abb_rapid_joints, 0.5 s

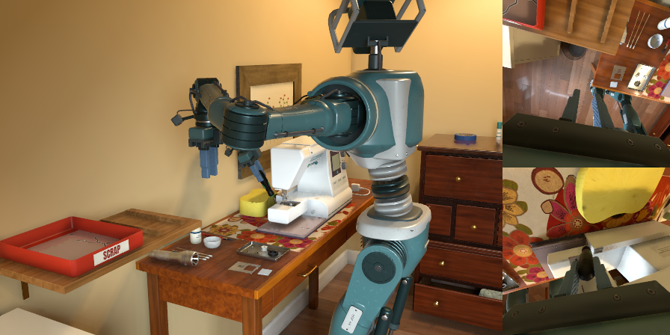R joints 81 23 -99 50 -94 103 -161, 531 -275 939, -36 -30 -88, 20 -95 24, 25. L joints 91 77 -79 123 97 -99 46, 358 328 1095, 1 0 -100, 1 -100 0, 24. Torso joints 470. Base. Camera -365 1397 1382, 48 -85 -21, -87 -49 -2
T_ROB_R: MoveAbsJ [81.4,22.6,-99.1,49.7,-93.8,102.8,-161.3], vmax, fine, tool0;
T_ROB_R: g_MoveTo 25.3;
T_ROB_L: MoveAbsJ [90.8,77.2,-79.0,122.6,96.5,-99.4,46.3], vmax, fine, tool0;
T_ROB_L: g_MoveTo 24.3;
Set_torso [469.6];
Set_base [0.0,0.0,0.0];

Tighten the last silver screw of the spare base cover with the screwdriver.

T_ROB_R: MoveAbsJ [81.7,27.0,-97.9,54.9,-93.1,100.9,-161.7], vmax, fine, tool0;
T_ROB_R: g_MoveTo 0.3;
T_ROB_L: MoveAbsJ [90.8,77.1,-78.9,122.5,96.5,-99.5,46.3], vmax, fine, tool0;
T_ROB_L: g_MoveTo 24.8;
Set_base [-0.2,-0.1,0.0];
